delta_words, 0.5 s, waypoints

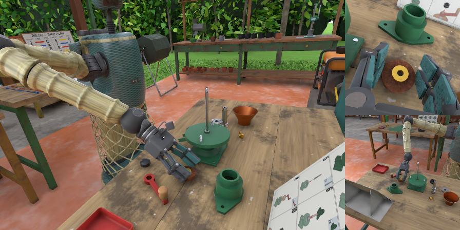R 15 408 489, 72 57 -40, -49 0 -87, 57. Base. Camera 453, -3 41 91, 100 8 0

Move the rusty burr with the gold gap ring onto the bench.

R left 1 down 14 near 1 tipaway 0 close 10 B500500500
